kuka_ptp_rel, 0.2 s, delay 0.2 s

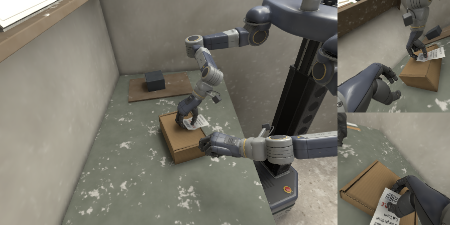R joints 14 83 -91 88 46 -81 80, 543 5 942, 0 0 -100, 100 -4 0, 24, tips 15 28 124, 23 67 125, 6 67 125, -10 40 66, -21 39 59. L joints 72 81 -98 93 -44 28 118, 550 210 987, 34 -37 -87, -59 64 -50, 26, tips 15 -26 125, 24 -67 126, 6 -67 125, -10 -40 66, -22 -39 60. Torso joints 572. Base. Camera 800 626 1575, -21 -74 -64, -94 34 -9

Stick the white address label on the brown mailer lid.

R: PTP_REL {A1 4.95, A2 3.83, A3 2.32, A4 4.92, A5 4.34, A6 -1.98, A7 -1.39}
R: GRIP(94.8)
R: SET_thumb({thumb_x -1.0, thumb_y -11.6, thumb_z -0.4})
R: SET_index({index_x 0.0, index_y 16.7, index_z -0.4})
R: SET_middle({middle_x 0.0, middle_y 14.6, middle_z 0.4})
L: PTP_REL {A1 -0.04, A2 1.10, A3 0.39, A4 0.36, A5 0.32, A6 0.06, A7 0.87}
L: GRIP(93.4)
L: SET_thumb({thumb_x 0.0, thumb_y 16.4, thumb_z -1.8})
L: SET_index({index_x 0.1, index_y -16.2, index_z -0.8})
L: SET_middle({middle_x 0.0, middle_y -16.7, middle_z -0.3})
SET_torso({t1 -7.0})
